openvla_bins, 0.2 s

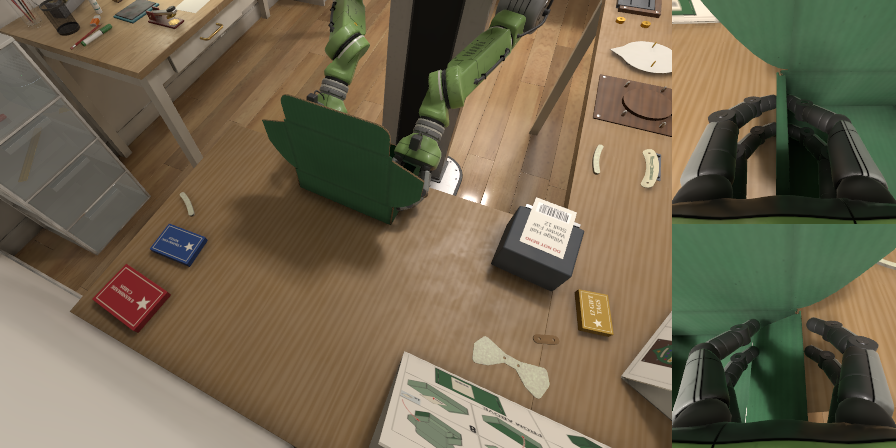R -57 -140 793, -32 92 23, -88 -38 29, 51, tips 19 -33 147, 18 33 146, -18 33 146, -18 -40 148. L 129 -45 750, -38 91 16, -85 -42 32, 3, tips 18 6 145, 18 -13 144, -18 -12 145, -18 7 143. Base. Camera 1463, -6 -52 -85

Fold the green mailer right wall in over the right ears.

128 128 128 128 128 128 101 128 130 128 128 127 127 128 128 128 128 128 128 128 128 128 128 128 128 0 128 128 128 128 128 128 128 128 128 128 128 128 128 128 128
